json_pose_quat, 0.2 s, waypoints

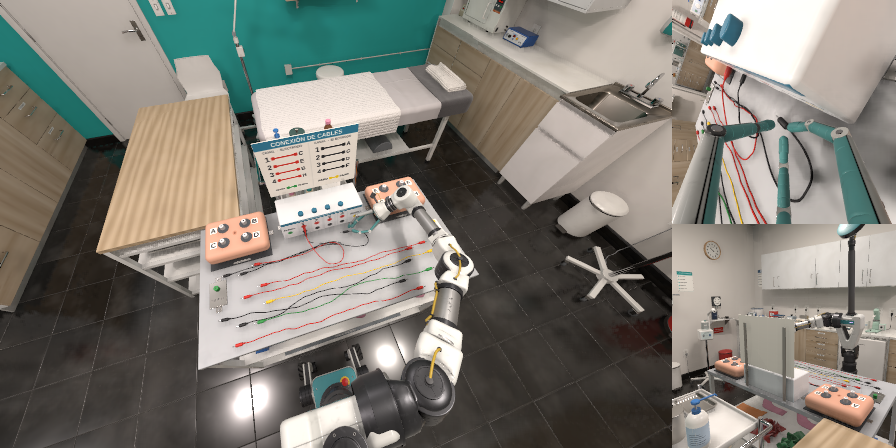R 694 -263 34, 7 77 -64, -5 -64 -77, 20, tips 0 -22 199, 11 6 199, -12 6 199. Base. Camera 151 -29 969, 53 -14 -84, -27 -96 0
{"arm": {"position": [0.694, -0.263, 0.034], "rotation": [0.424, -0.905, 0.037, -0.021], "gripper": 0.020, "thumb": [0.000, -0.022, 0.199], "index": [0.011, 0.006, 0.199], "middle": [-0.012, 0.006, 0.199]}, "base": [0.000, 0.000, 0.000]}

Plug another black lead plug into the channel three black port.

{"arm": {"position": [0.695, -0.246, 0.022], "index": [0.012, 0.006, 0.199], "middle": [-0.012, 0.007, 0.199]}}
